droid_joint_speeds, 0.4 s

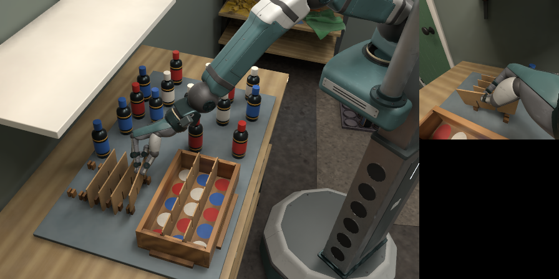R joints -75 60 79 -12 54, 218 744 935, -36 54 -76, 82 57 2, 0, tips 15 37 125, 17 51 125, 7 44 64. Torso joints 698. Base. Camera -409 1058 1690, 55 -47 -69, -62 -78 4

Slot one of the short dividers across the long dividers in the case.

[-0.13, -0.24, -0.12, 0.52, -0.57, 1.00, 0.000, 0.000, 0.000, 0.000, 0.000, 0.000, 0.000, 0.003, -0.004, 0.000, 0.000, 0.000, 0.000]
